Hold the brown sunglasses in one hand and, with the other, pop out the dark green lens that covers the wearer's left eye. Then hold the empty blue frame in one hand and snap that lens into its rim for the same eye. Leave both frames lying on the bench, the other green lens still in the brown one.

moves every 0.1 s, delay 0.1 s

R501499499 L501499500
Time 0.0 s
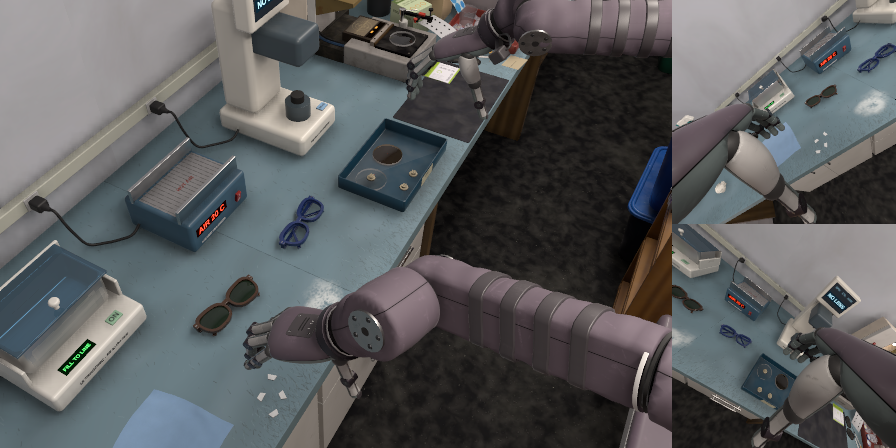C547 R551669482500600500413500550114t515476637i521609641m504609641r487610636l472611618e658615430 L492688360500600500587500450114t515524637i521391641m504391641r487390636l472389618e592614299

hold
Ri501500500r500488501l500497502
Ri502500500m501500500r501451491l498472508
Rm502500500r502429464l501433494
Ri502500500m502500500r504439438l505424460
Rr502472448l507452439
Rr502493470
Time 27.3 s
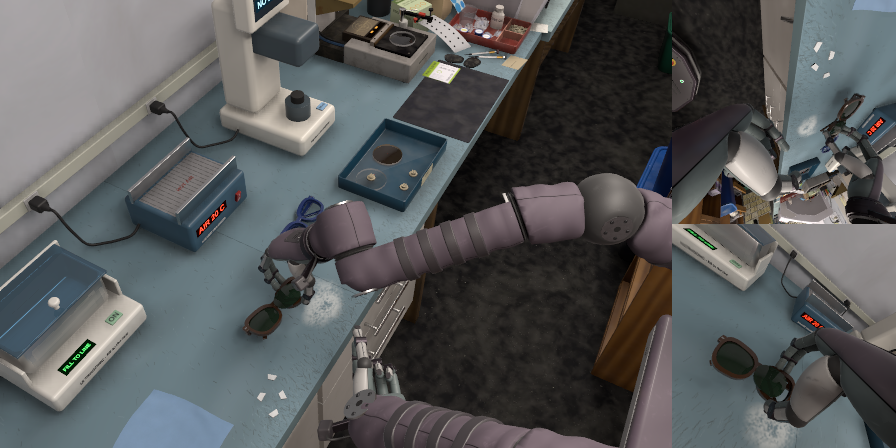C547 R479731423501600500420501560046t516510640i524572641m507573641r491536557l477535552e593659403 L509717387486491599501400491018t515482639i515433641m507465580r491468570l478468562e570629293

R491516494 L506498484
R497512498 L504499493499500500500
R500508500
R501506501500500501500
L501498500
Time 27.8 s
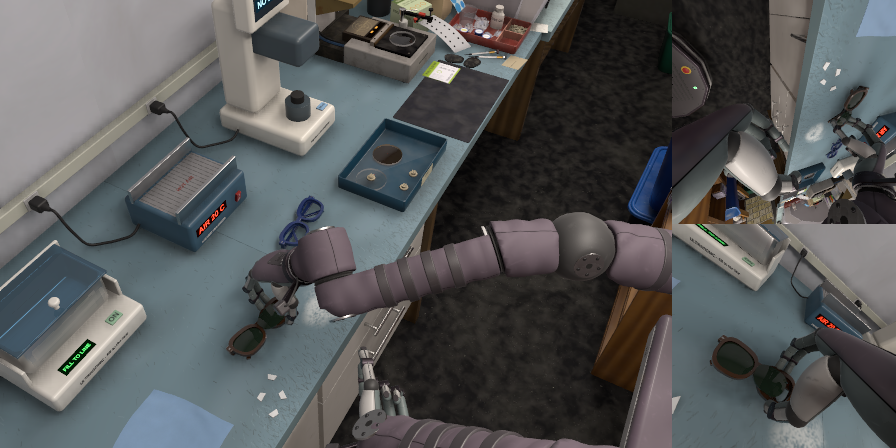C547 R473739420500600500420500560046t516510640i524571641m506573641r491536557l477535552e588672400 L511717379486495599501400495018t515482639i515433641m507465580r491468570l478468562e574626291

R502501500
hold
hold
hold
hold
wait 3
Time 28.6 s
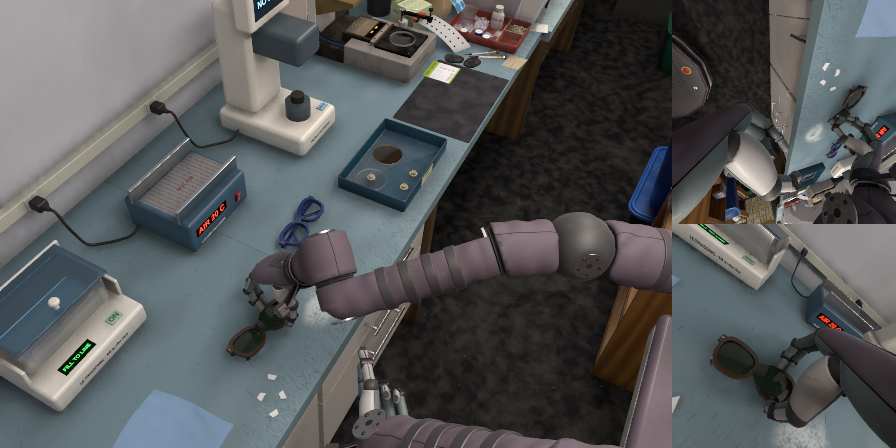C547 R473740420500600500420500560046t516510640i524571641m506573641r491536557l477535552e589672400 L511717379486495599501400495018t515482639i515433641m507465580r491468570l478468562e574626291

R503500501t500517498i499491498m500491498
Rt500499500i500499500m500499500
Rt500498500i500502500m500502500
R502500500t500497500i500505500m500504500
Rt500493500i500508500m500508500r500498503l500499502
Rt499494499i500507500m500507499r500497507l500498505
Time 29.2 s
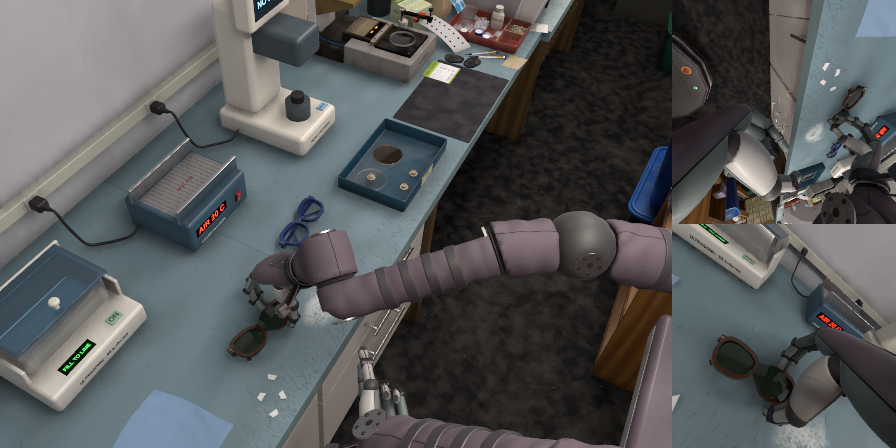C547 R473740420500600500420500560052t516507640i524574641m506575641r491536557l477535552e589671400 L511717379486495599501400495018t515482639i515433641m507465580r491468570l478468562e574626291

Rt499498500i500502500m500502499r500496508l500498505
Rt499502500r500498508l500499506
R502496500t500503500r500499506l500498505
R502493500m500499500r500500504l500498504
R502489500t500502500l500499503
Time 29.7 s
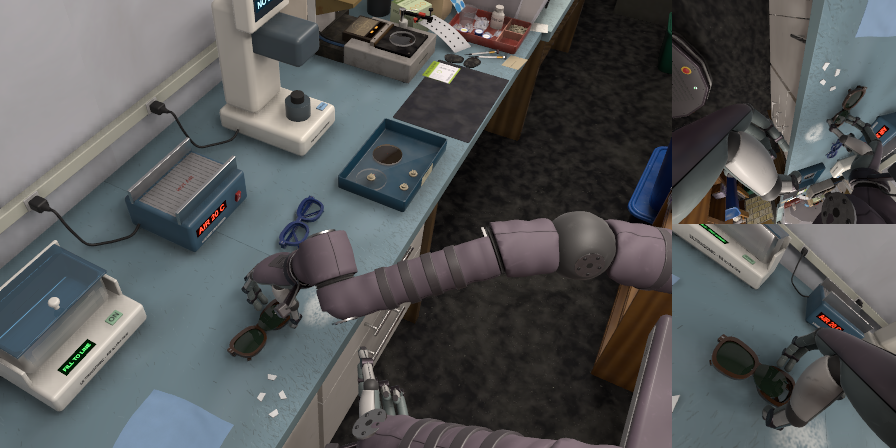C547 R473740420500600500420500560060t515504640i524579641m506579640r491532568l478532561e589671400 L511717379486495599501400495018t515482639i515433641m507465580r491468570l478468562e574626291

R502484500t500501500r500500501
R502483501
R502485500
R502490500
hold
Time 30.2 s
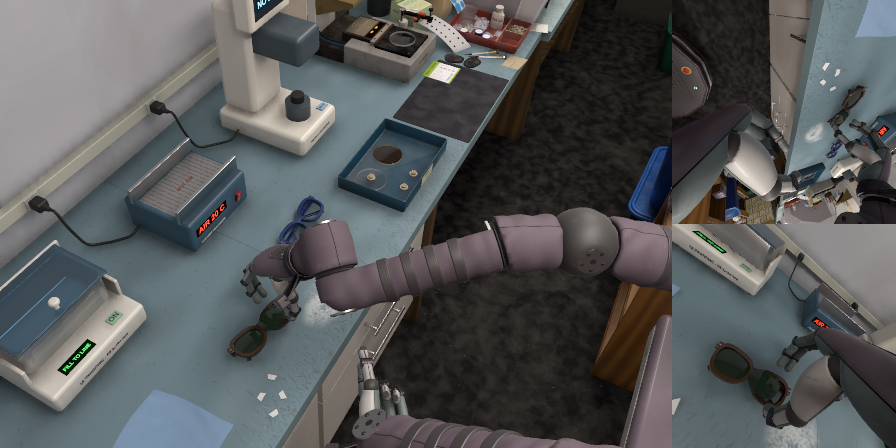C547 R473735420500600500420500560058t515506640i524579641m506579640r491532570l478532563e589669400 L511717379486495599501400495018t515482639i515433641m507465580r491468570l478468562e574626291

hold
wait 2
Rt500499500i500501500m500499500
Rt500493501i498509501m499487496
Rt500482501i495520501m499470477
Rt501476499i494526500m500459451
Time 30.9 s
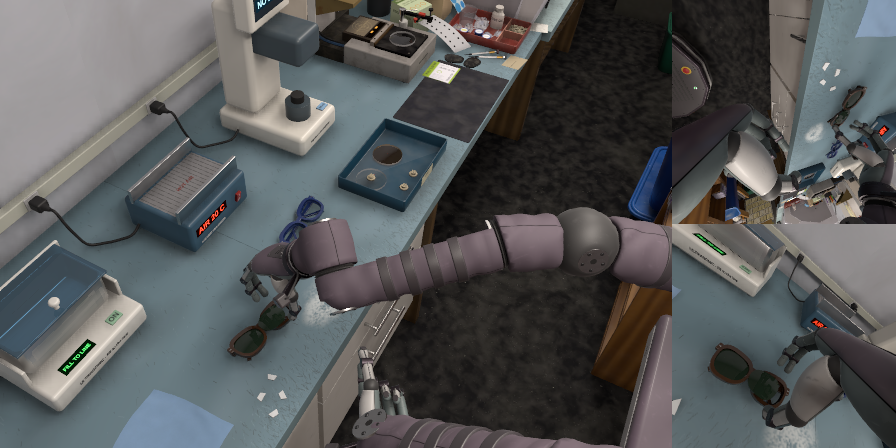C547 R473733420500600500420500560059t515504640i524581641m506576640r491532570l478532563e589669400 L511717379486495599501400495018t515482639i515433641m507465580r491468570l478468562e574626291

Rt500478497i493522499m501471448
Rt500486497
hold
Rm500500495
hold
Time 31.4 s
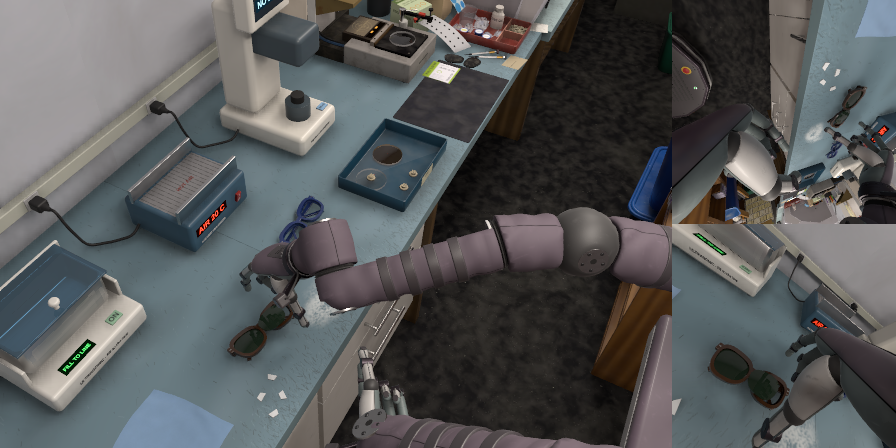C547 R473733420500600500420500560082t515476637i515610641m506535582r491532570l478532563e589669400 L511717379486495599501400495018t515482639i515433641m507465580r491468570l478468562e574626291

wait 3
Rt500507502i500496500
R501500500t500518503i500488500
R501500499t500517502
R501501499500499500500t500513500i500490499
R501501499t500508499i500489499
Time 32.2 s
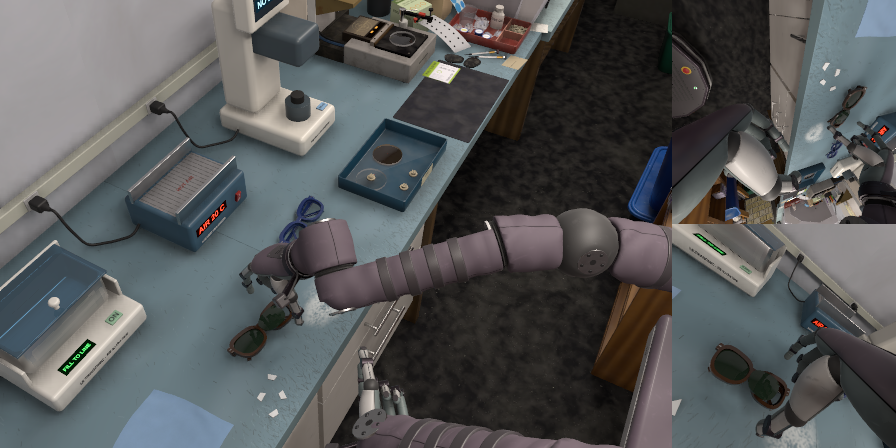C547 R473734419500600500420500560062t515490640i515599641m506536580r491532570l478532563e589670400 L511717379486495599501400495018t515482639i515433641m507465580r491468570l478468562e574626291

R500501498t500509495i500489500
R500501498500499500500t500512487i500487494
R500501498t500510485i500488488
R501501499t500509487i500487483
R501501498500499500500t500506493i500489488
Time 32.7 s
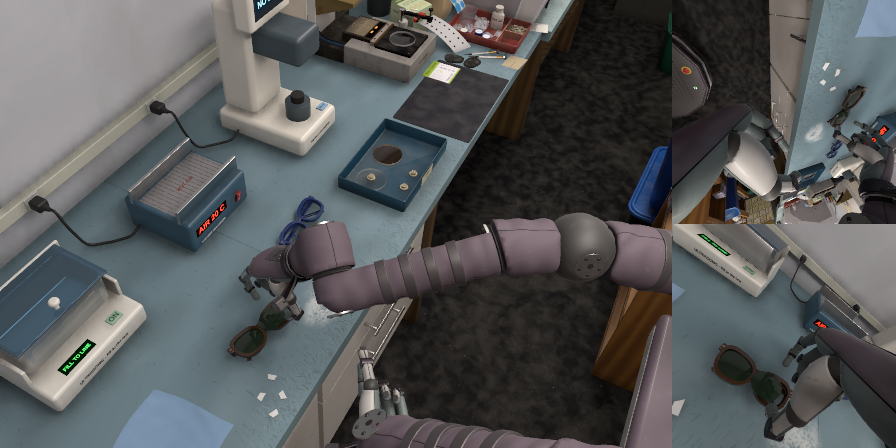C547 R472734419500600500419500559039t515505631i515583637m506536580r491532570l478532563e588672399 L511717379486495599501400495018t515482639i515433641m507465580r491468570l478468562e574626291

R501501498i500496494
R501501498t500499500i500501500
R501501499500499500500t500505500i501496499m500500499r500500499l500500499
R501501499t500501500i500499500m500499500r500500501l501500500
R501501499t500507499i501493498m500500499r500500499l500500499
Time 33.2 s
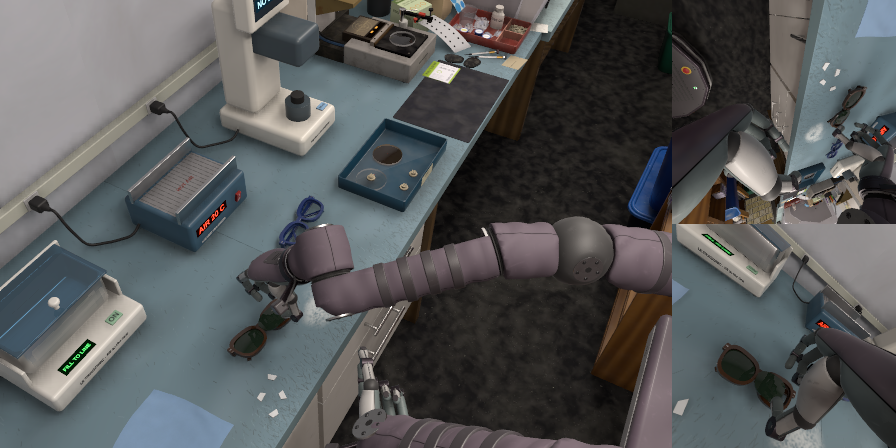C547 R472735418500600500419500558027t515512622i515573623m506536580r491532570l478532563e588673399 L511717379486495599501400495018t515482639i515433641m507465580r491468570l478468562e574626291

R501501499t500499500i500501500m500500501r500500501l500500501
R501500499
Ri499502501
hold
R502499500
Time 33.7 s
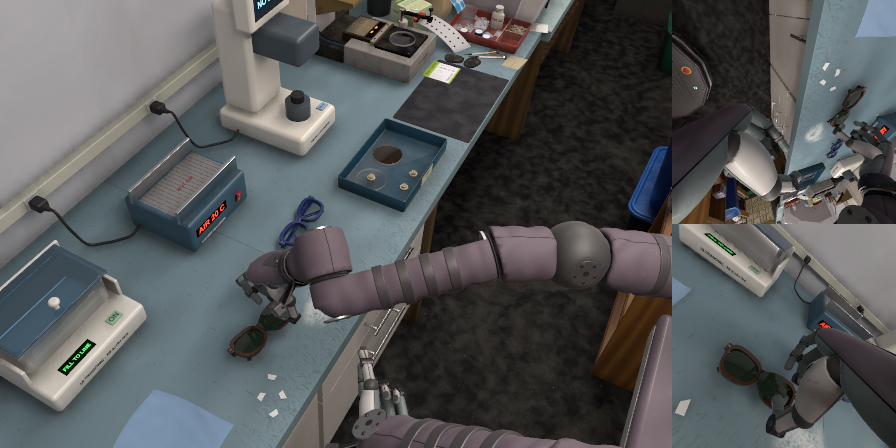C547 R471736417500600500418500558023t515514622i516570622m506535580r491532570l478532563e588675399 L511717379486495599501400495018t515482639i515433641m507465580r491468570l478468562e574626291

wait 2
R502502500
R502505499
R502509499
R502511499
R502510499
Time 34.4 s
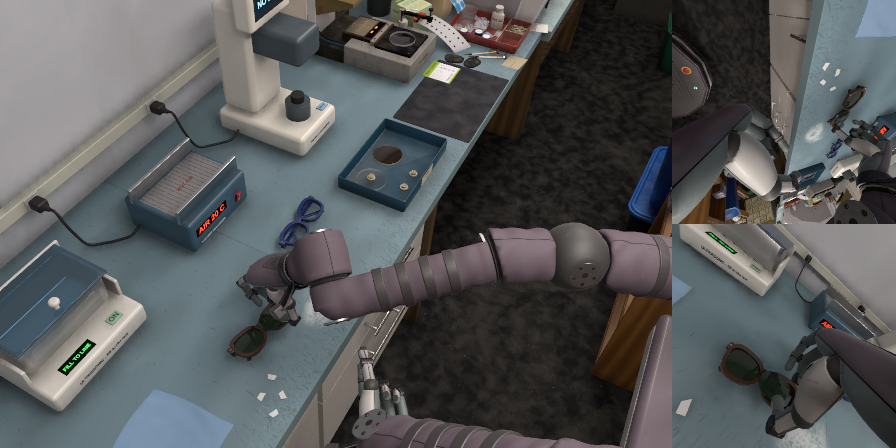C547 R471738417500600500418500558023t515514622i515569623m506535580r491532570l478532563e587676398 L511717379486495599501400495018t515482639i515433641m507465580r491468570l478468562e574626291

R502508500
R502505500
hold
R502501500
hold
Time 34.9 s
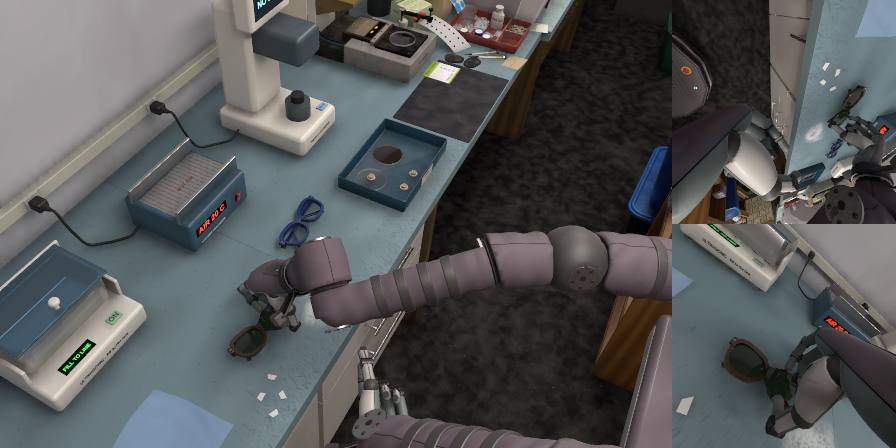C547 R471741417500600500418500558023t515514622i515569623m506535580r491532570l478532563e587677398 L511717379486495599501400495018t515482639i515433641m507465580r491468570l478468562e574626291

hold
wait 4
R502497500
hold
hold
hold
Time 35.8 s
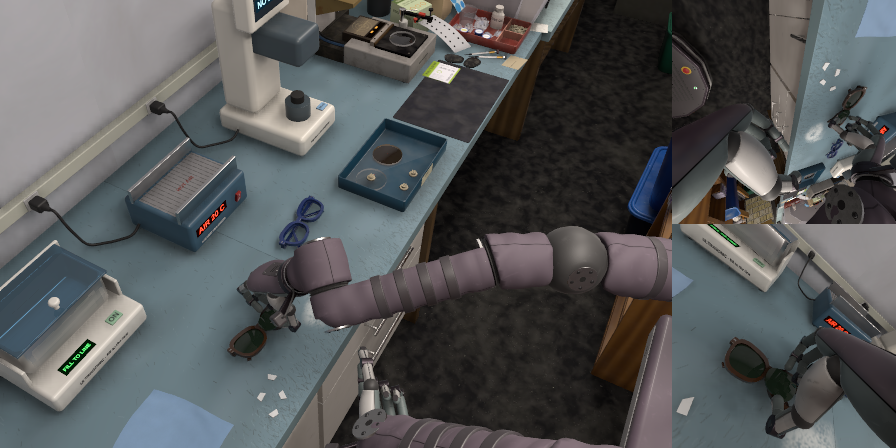C547 R471741417500600500418500558023t515514622i515569623m506535580r491532570l478532563e587677398 L511717379486495599501400495018t515482639i515433641m507465580r491468570l478468562e574626291

hold
R503499501t500505500i500495500 L502499501
L502499502
Rt500505500i501495500
R502499500t499498499i500499499 L503499503
Rt500501499i501496498m500500499r500500499l500500498 L503499503
R502499500t500504499i501494497m500500496r500500496l500500497 L503499504
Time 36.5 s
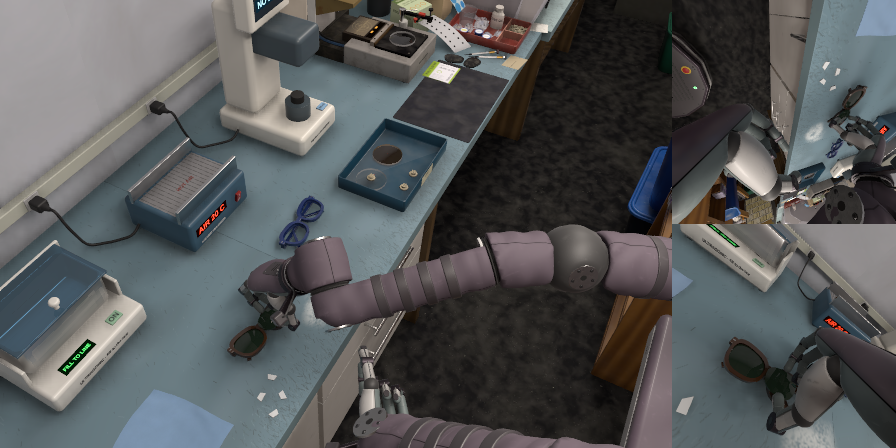C547 R471741417500600500418500558019t515517622i515566623m506535580r491532570l478532563e587677398 L511717379486495599501400495018t515482639i515433641m507465580r491468570l478468562e574626291

R502495500t501506499i501494498 L503499504
R503490502m500500496r500500496l500501497 L504499504
R505483509m500500496r500501496l500501497 L504499505
R507480519500498500500l500501497 L505499506
R511481535500496501500t499506499m501500496r500501497l500501497 L509499513500499500500
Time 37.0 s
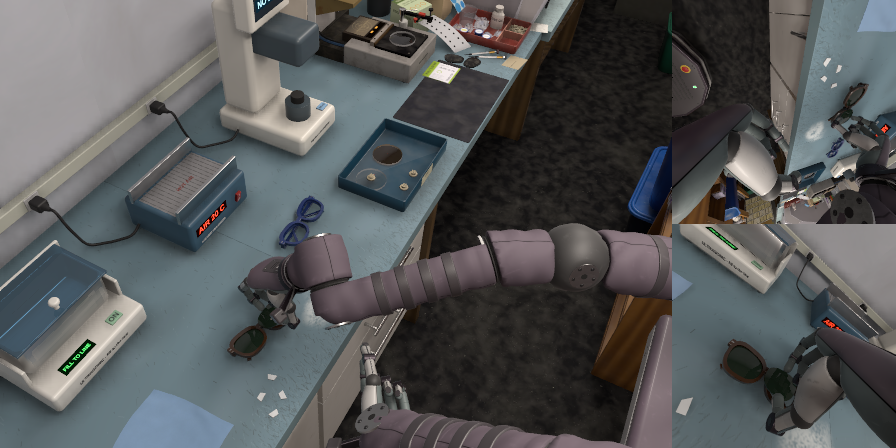C547 R471739417500600500418500558019t516516622i515566623m506535575r491532565l478533559e588675399 L512717381486495599501400495018t515482639i515433641m507465580r491468570l478468562e574626292

R514485549500494501500m501500496r500501497l500501497 L514499522500497500500
R516488559500493501500 L521499536500495500500
R517490563500493501500m500500496r500501497l500501497 L527499547500493500500
R516492563500493501500 L532499555500492500500
R516493561500493501500m500501497r500501498l500501498 L533500555500491500500
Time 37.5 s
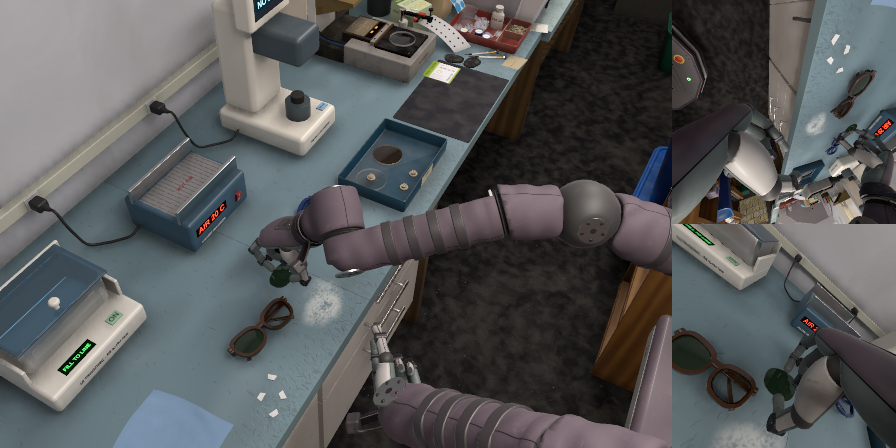C547 R476733437499600500414499551019t515516622i515566623m507536569r491534560l478534554e592664411 L517717392481495598501400495018t515482639i515433641m507465580r491468570l478468562e574626294

R514496550501494500500 L528500545500493500500e478521496
R511498539501495500500m500502499r500502498l499501499 L522500533500495500500e479521495
R508499529 L517499525500496500500e486512505
R508499526500497501500 L516499523500497500500
R509501528500497501500 L515499525500497500500
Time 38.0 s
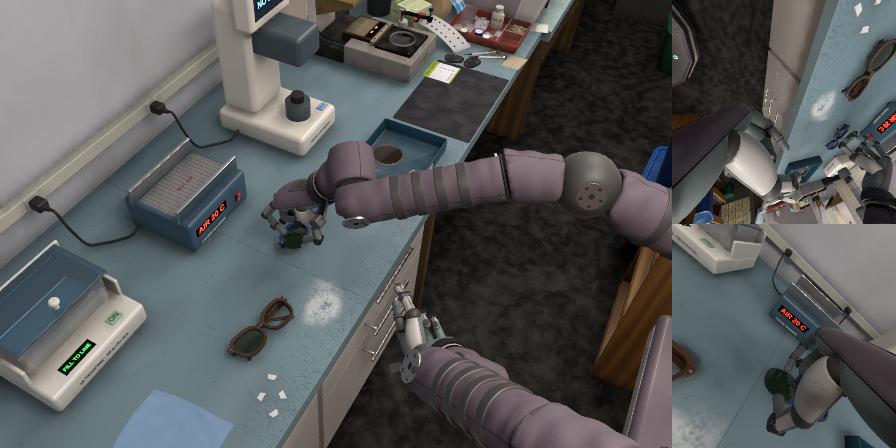C547 R481731458499600501410498543020t515516622i515566623m507537566r491536557l477536552e596664424 L528717410471495596501400495018t515482639i515433641m507465580r491468570l478468562e567631295

R511503539500495501500 L516499530500496500500
R514504550500494501500 L518499533500495500500
R514505553500494501500 L517499530500495501500
R513504547500495501500 L513498523500495501500
R510503536501496500500 L508499512
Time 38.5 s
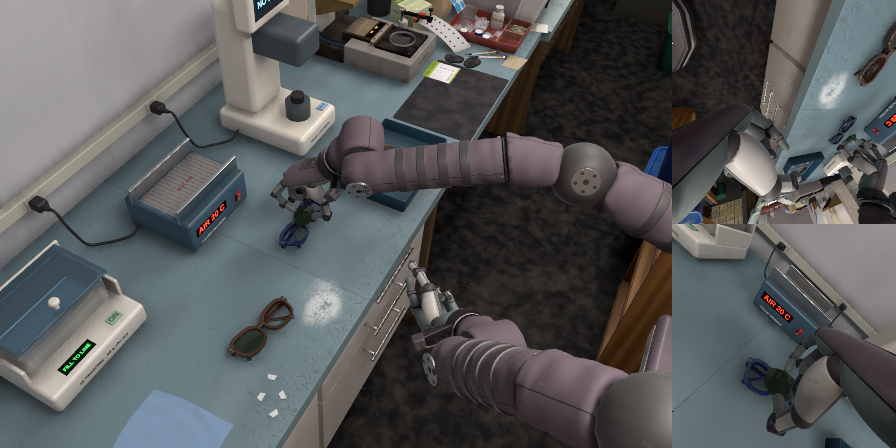C547 R485733476498600501407497537020t515516622i515566623m507538566r491536557l477536552e598668434 L534717423466495594502400495018t515482639i515433641m507465580r491468570l478468562e569627311

R508502525501497500500 L504499505
R506501514
hold
R503499501
hold
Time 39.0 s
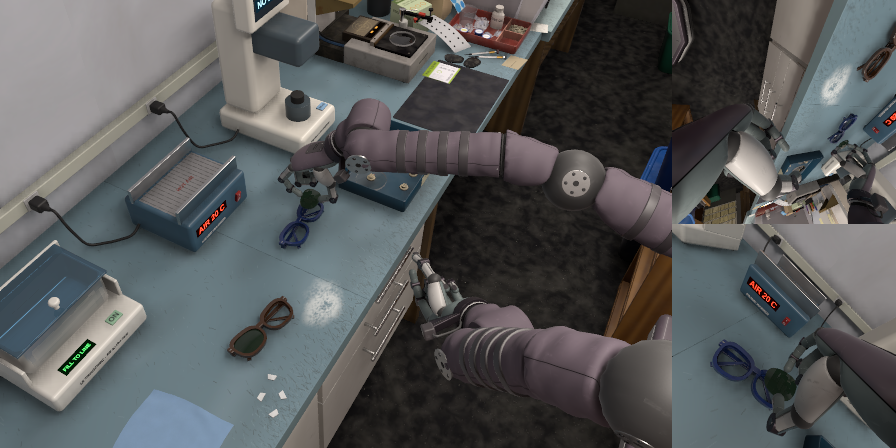C547 R488734487497600502406497533020t515516622i515566623m507538566r491536557l477536552e598675438 L536717426463495593502400495018t515482639i515433641m507465580r491468570l478468562e571625316

hold
hold
hold
R501499498
R501499497
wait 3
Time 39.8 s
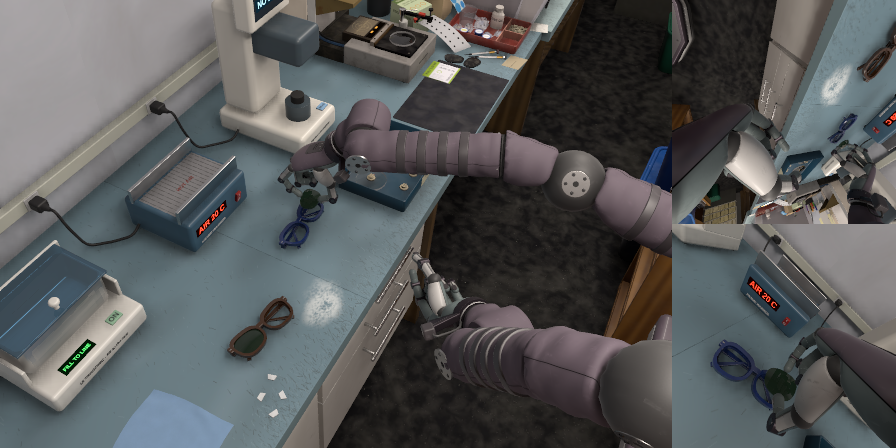C547 R487734486497600502406497533020t515516622i515566623m507538566r491536557l477536552e598675438 L536717426463495593502400495018t515482639i515433641m507465580r491468570l478468562e571625316

R503505499
R503511499499500500500
R504515499499501499500
R503514499
R502510498
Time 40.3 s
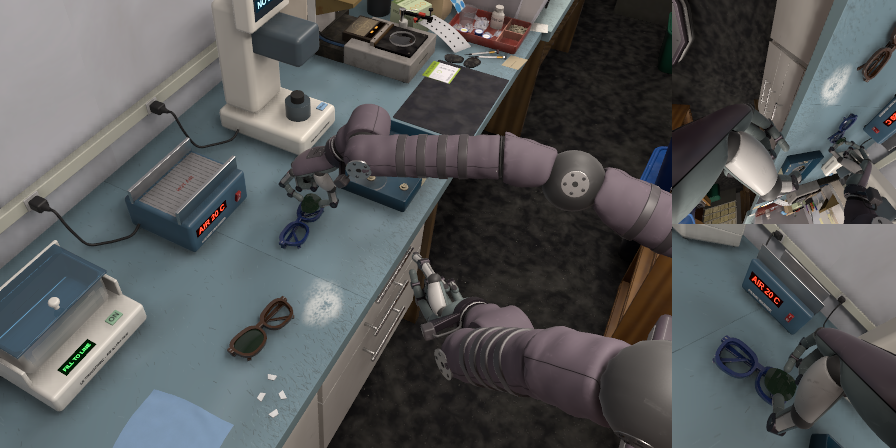C547 R488738486498600501406498534020t515516622i515566623m507538566r491536557l477536552e598676439 L536717426463495593502400495018t515482639i515433641m507465580r491468570l478468562e571625316

R502507498
R502504499
R502503499
hold
hold
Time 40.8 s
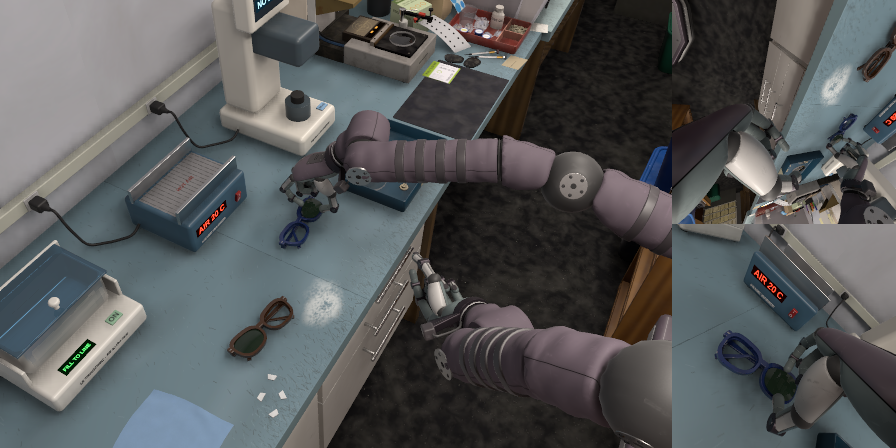C547 R488741486498600501406498534020t515516622i515566623m507538566r491536557l477536552e598677439 L536717426463495593502400495018t515482639i515433641m507465580r491468570l478468562e571625316

hold
Rt501505499i501495499
R501499499t500502500i500498500
R500499499t500499500i500501500
R498499500t500497500i500503500
R498499501t499496500i500504500
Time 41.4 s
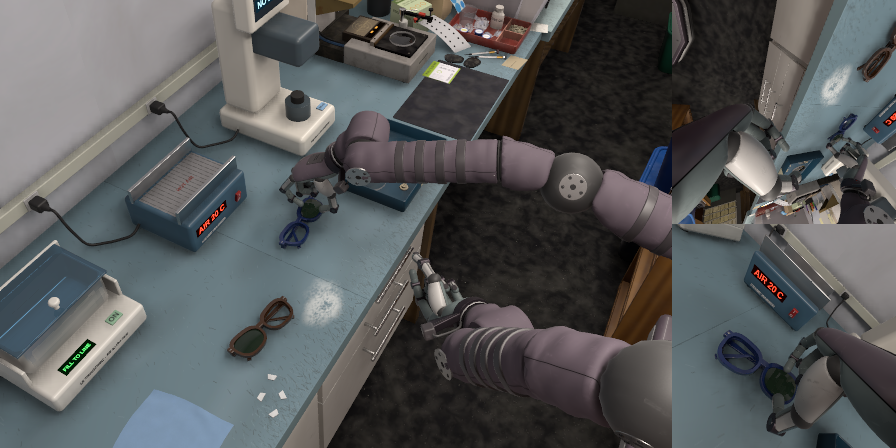C547 R488741486498600501406498534020t515516622i515566623m507538566r491536557l477536552e598678439 L536717426463495593502400495018t515482639i515433641m507465580r491468570l478468562e571625316

R498499501t500498500i500503500m500499504r500498504l501498503e495520494
R498499500m500498508r500498506l501498505e495518495 Le497503498
R500499500m500497509r500499508l501498505e494518494
R501500501m500499509r500499507l500499506e496515495
R502499500r500498506l500498505e499507497
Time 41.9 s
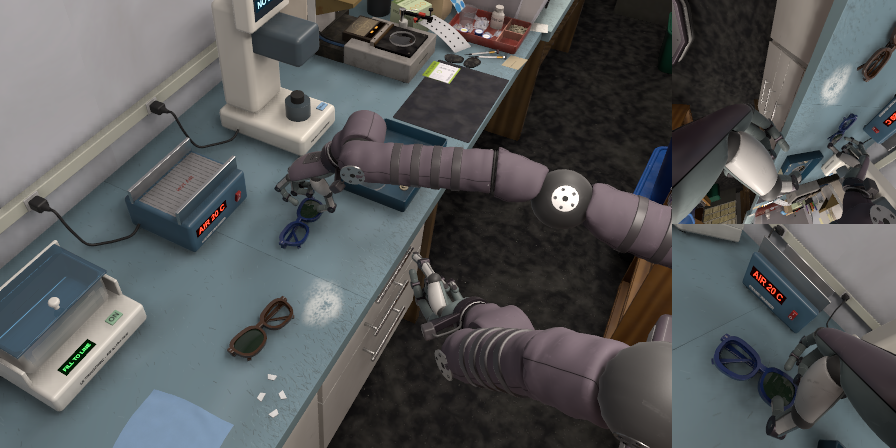C547 R486741486498600501406498534024t515513622i515569623m507535573r491534563l478534556e595685436 L536717426463495593502400495018t515482639i515433641m507465580r491468570l478468562e571626316

R502497498501499501500m499500504r500498504l500499504e502493504
R505496498500500500500r500499503l500499502e508482509
R506494499500501500500l500500501e509480509
R507493500500502500500e505483506
R505489499500503500500l500500501
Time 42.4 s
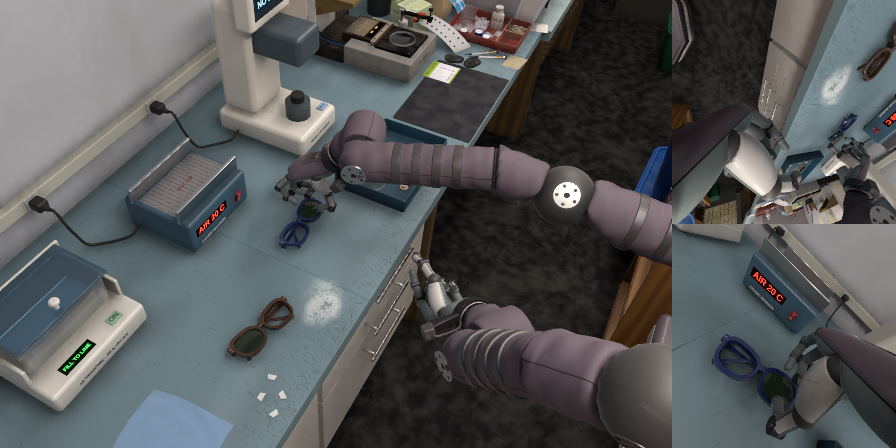C547 R486740486498600501406498534024t515513622i515569623m506535580r491533570l478532562e596682438 L536717426463495593502400495018t515482639i515433641m507465580r491468570l478468562e571626316

R504486498500504500500
R503485498500504500500
R503488498500503500500
R503490499500502501500
R503492499500502501500
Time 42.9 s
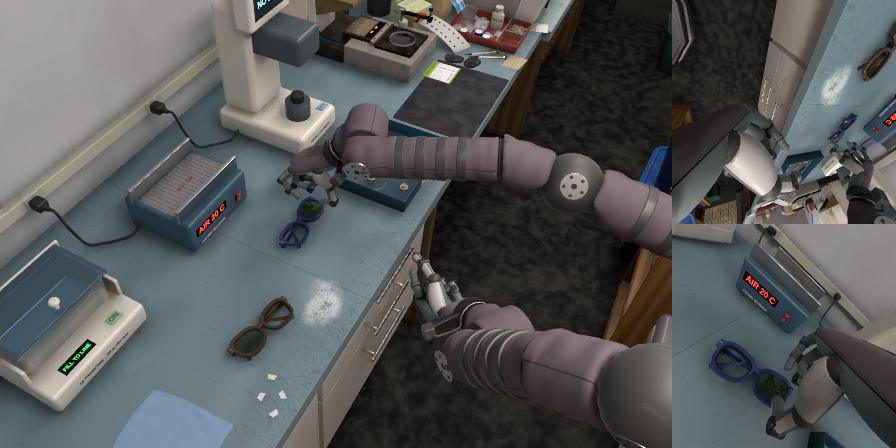C547 R487736486498600501408498539024t515513622i515569623m506535580r491533570l478532563e598677438 L536717426463495593502400495018t515482639i515433641m507465580r491468570l478468562e571626316

hold
hold
hold
Ri500501500
Rt501498503i500505504m500500505
Rt502488513i501517513m499503524
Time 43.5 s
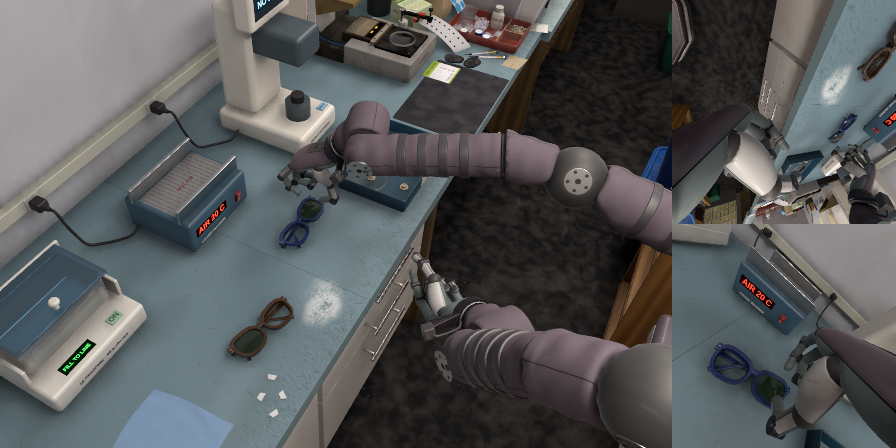C547 R488734486498600501408497540024t515513622i515570623m506535580r491533570l478532563e598674438 L536717426463495593502400495018t515482639i515433641m507465580r491468570l478468562e571626316

Rt502475517i502530516m499533551
Rt501467511i504529512m500557552
Rt500474502i506521504m501567534
Rt498487498i504511501m501545511
Rt498495498i504505500m501523501
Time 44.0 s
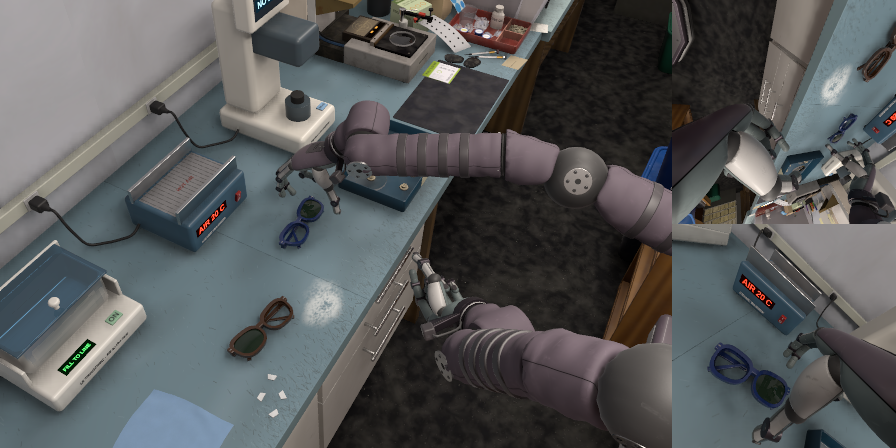C547 R488734486498600501408497540108t517478638i520606640m506595640r491533570l478532563e598674438 L536717426463495593502400495018t515482639i515433641m507465580r491468570l478468562e571626316

Rt499498500
Rt500499500i502500500
Rm500501500
hold
Rt500508502i500494500m500493500
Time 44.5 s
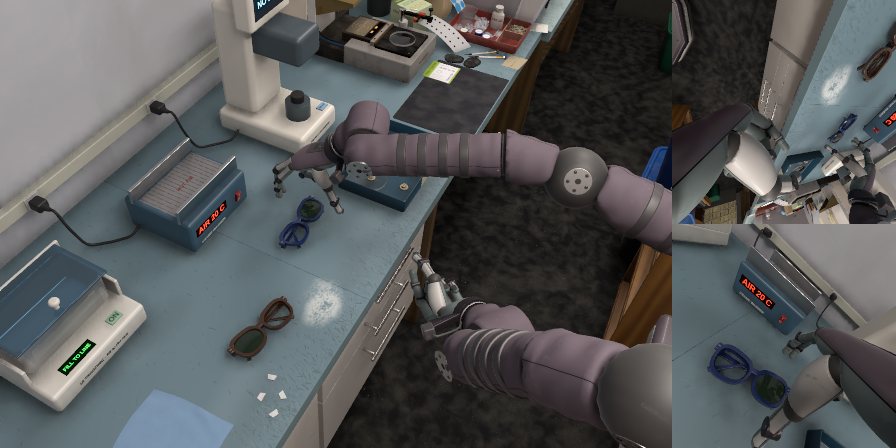C547 R488734486498600501408497540114t515475637i524609640m506609640r491533570l478532563e598674438 L536717426463495593502400495018t515482639i515433641m507465580r491468570l478468562e571626316

R502500499t500515502i500488500m500487500
R502501499t500516502i500488500m500487500
R502504500i500488500m500487500
R501505500i500488500m500488500
R501507500500500499500i500488500m500488500
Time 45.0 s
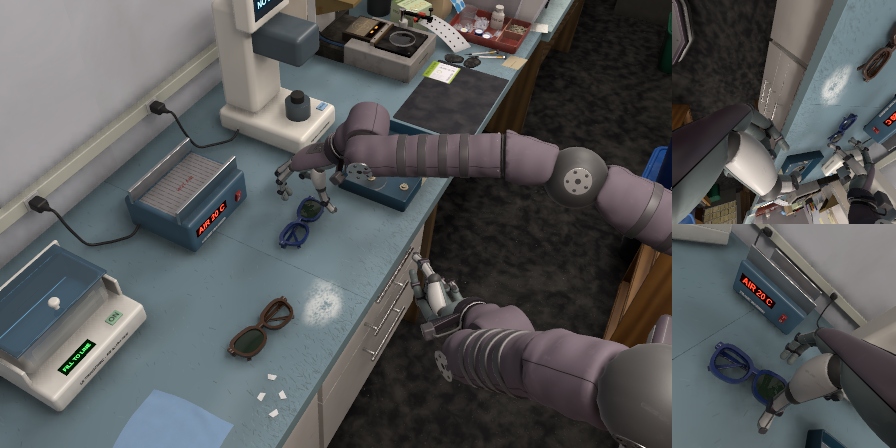C547 R488735486498600501408497540087t515492640i524594641m506593640r491533570l478532563e598674438 L536717426463495593502400495018t515482639i515433641m507465580r491468570l478468562e571626316

R501506499i500490500m500495500
R502507499t499503497i500495500m500495500
R502506499t500509499i500497500
R502505500t500507501i500496500m500495500r500500499l500500499
R502505499t500503500i500499500m500499500r500499500l500499500
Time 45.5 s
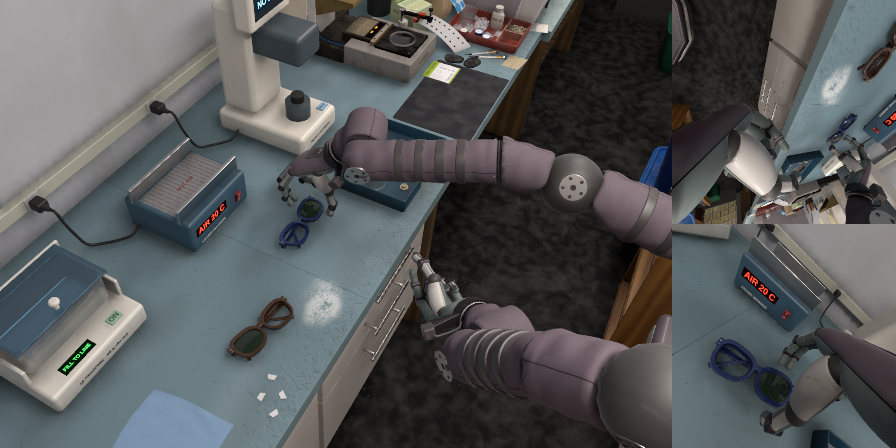C547 R487738487499600501408498540068t515499639i523582641m506582640r491533570l478532563e597677438 L536717426463495593502400495018t515482639i515433641m507465580r491468570l478468562e571626316

R502503499t500506501i500497500m500497500r500500499l500500499
R502502499t500518499i499492499m500492498r500500497l500501497
Rt500502500i500499500m500499500r500501500l500501500
R502500499t500496499i500503500m500503500r500500501l500500501
Rt500491499i501506500m500506501
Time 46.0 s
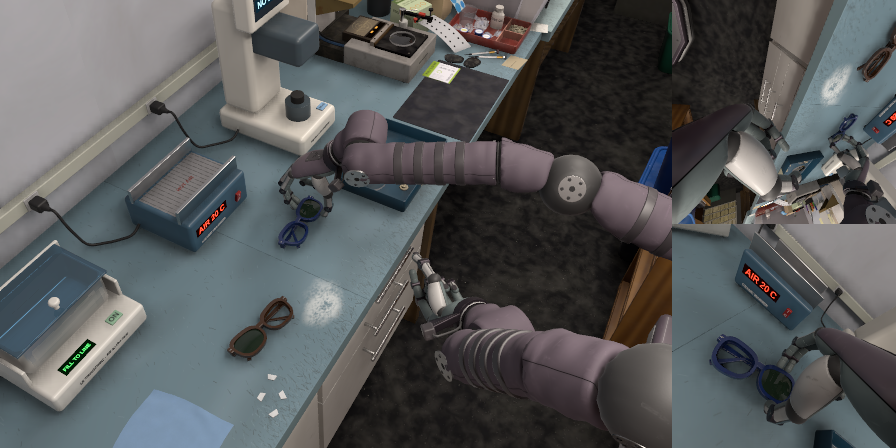C547 R487740487499600501408498540051t515510640i523576640m506577639r491533568l478532560e597678438 L536717426463495593502400495018t515482639i515433641m507465580r491468570l478468562e571626316

Rm500503500
Rt500499500i500501500
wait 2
Rt500504500i500495500m500496500
Rt500504500
Rt500504500i500495500m500496500
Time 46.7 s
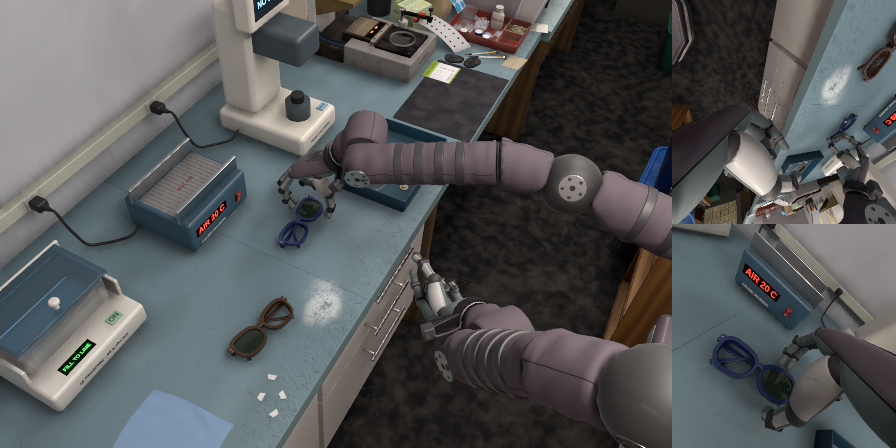C547 R488740487499600501408498540063t515503639i523581640m506581640r491532570l478532562e597678438 L536717426463495593502400495018t515482639i515433641m507465580r491468570l478468562e571626316

Rt500503500i500495500m500496500
Rm500496500
Rt500502500i500495500m500496500
Rt500501500i500495500m500496500
Rt500498500i500501500m500500501
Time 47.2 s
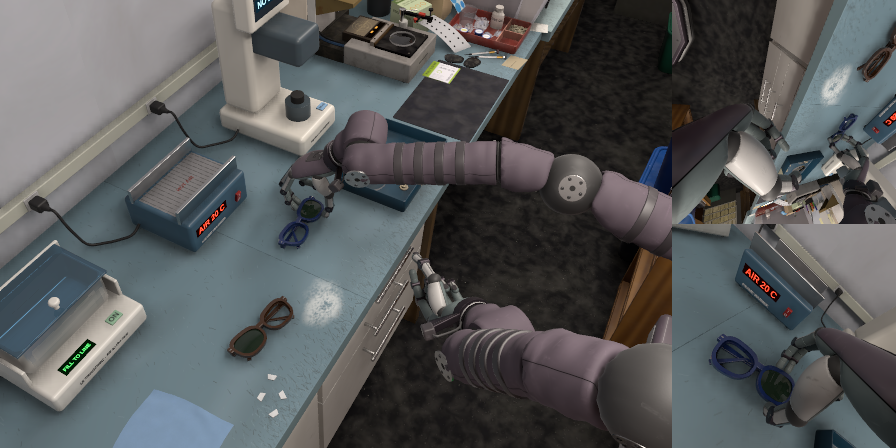C547 R488740487499600501408498540051t515507640i524573640m506575640r491532570l478532562e597678438 L536717426463495593502400495018t515482639i515433641m507465580r491468570l478468562e571626316

Rt500512499i499496499m500496499r500500499l500500499
Rt501525497i499490498m500490497r500500496l500500497
Rt502534494i498484496m500485495
Ri499484496r500500496l500501497
Rt502533493i498482495m499483494r500501496l500501497
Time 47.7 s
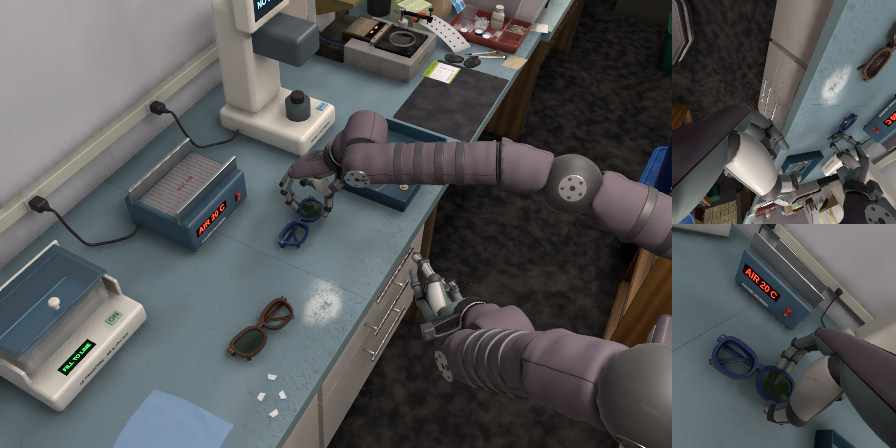C547 R488740487499600501408498540047t515510640i524572641m507573640r491532567l478532560e597678438 L536717426463495593502400495018t515482639i515433641m507465580r491468570l478468562e571626316

Rl500501497
R502495499r500501497l500501497
R502488499i498482495r500501497l500501497
R506479495
R514473491r500501497l500501497
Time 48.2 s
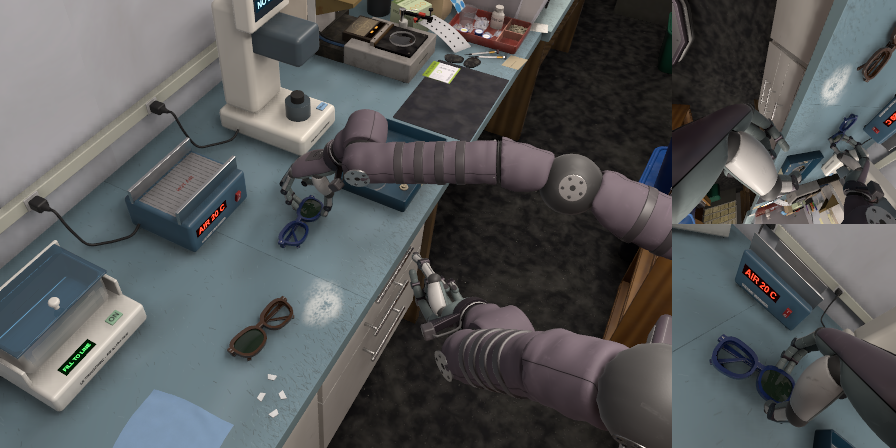C547 R488739487499600501408498540047t515510640i523572640m506573640r491534562l478534555e597677438 L536717426463495593502400495018t515482639i515433641m507465580r491468570l478468562e571626316

R525470485 L501499502
R537471480r500501498e533428498 L498500511
R545473476r500502498l499501499e537428491 L493502523
R551475473e539432486 L486504539e488514532
R552477473e540441485 L481506549e488518541
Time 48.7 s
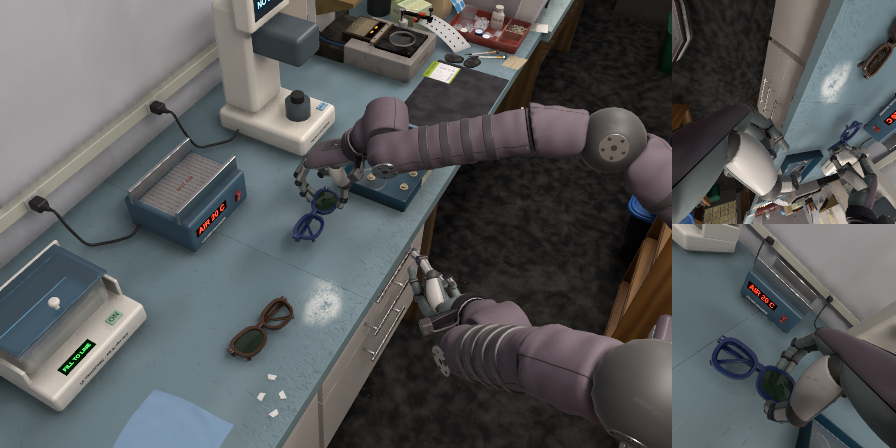C547 R498727480498600502408497540047t515510640i523572640m506573640r491536558l477535552e609651438 L535717430463495593502400495018t515482639i515433641m507465580r491468570l478468562e570627318

R547479474e537452485 L481506551e491518544
R541482477e531463487 L483505545e492517538
R531486481e524474490 L487503535500500500500e493515528
R523489486e517483493 L491502525
R513493492e509492497 L495501514
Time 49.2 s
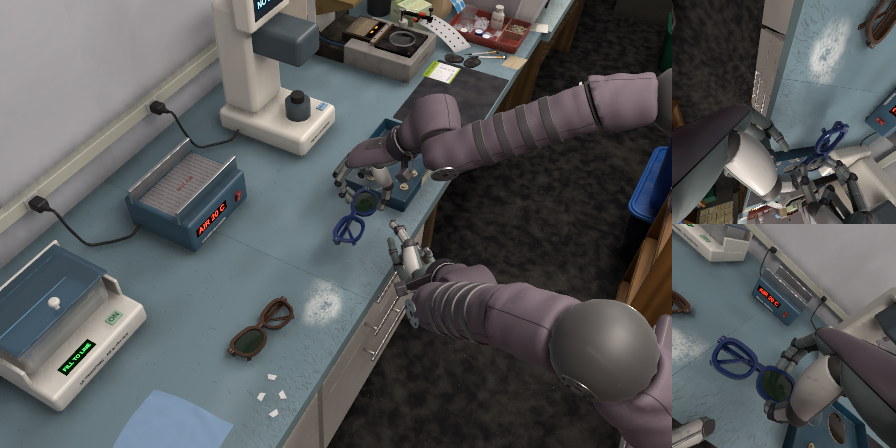C547 R517718470498600501409497540047t515510640i523572640m506573640r491537557l477535552e625630431 L527720450464495593502400495018t515482639i515433641m507465580r491468570l478468562e565634334

Re503497499 L499500506
L500499501
hold
hold
R501499499
hold
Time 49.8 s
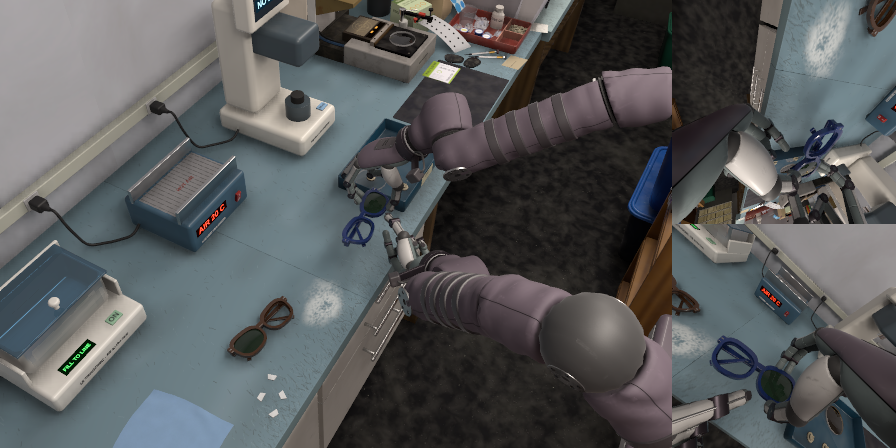C547 R520717468498600501408498540047t515510640i523572640m506573640r491537557l477535552e627627430 L526720453464495593502400495018t515482639i515433641m507465580r491468570l478468562e565636337

hold
L501499498
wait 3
L498499506
L495499514500501500500
L492499523500502500500
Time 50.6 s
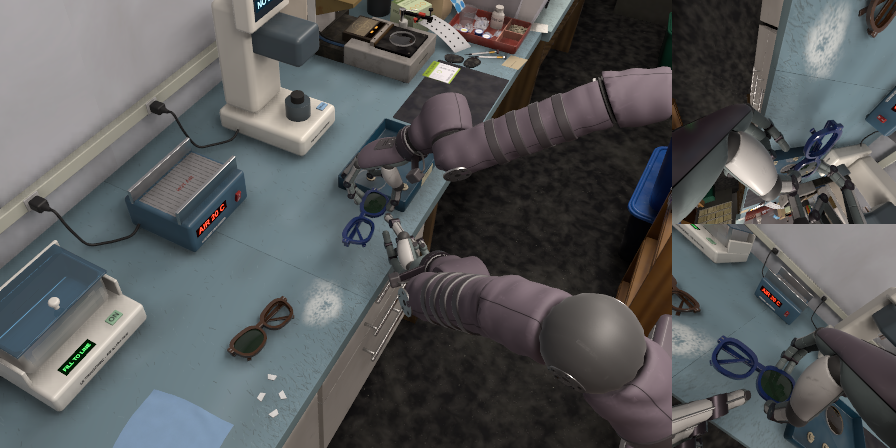C547 R520717468499600501408498540047t515510640i523572640m506573640r491537557l477535552e627627430 L525720453463495593502400495018t515482639i515433641m507465580r491468570l478468562e565636337

L489499528500502500500
L491499525
L494499519
L497499512
L498499508
